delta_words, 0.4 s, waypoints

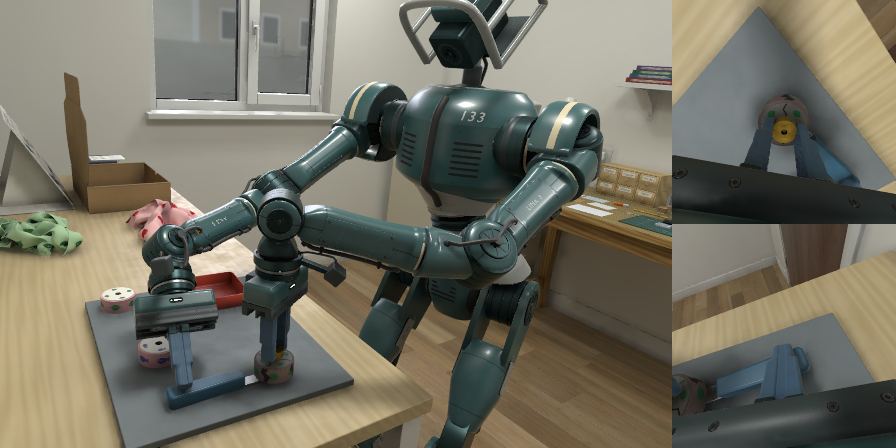R -175 423 580, 32 61 -72, -91 0 -41, 0. L -61 411 654, 0 100 -1, -40 -1 -92, 24. Base. Camera 1272, 2 31 95, 100 -8 0

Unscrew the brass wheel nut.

R down 9 away 2 tipaway 1 L down 1 ccw 2 close 24 B499500500
